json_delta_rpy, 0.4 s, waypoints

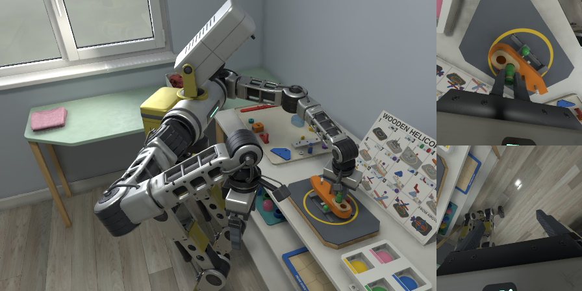R 331 -400 340, 0 0 -100, 0 -100 0, 110. L 551 23 120, 8 19 -98, -93 36 0, 18. Base. Camera 476 -904 917, -30 77 -57, 94 34 -4

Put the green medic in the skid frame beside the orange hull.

{"left": {"position": {"x": -0.6, "y": 0.0, "z": -11.1}, "grip": 0.00}}
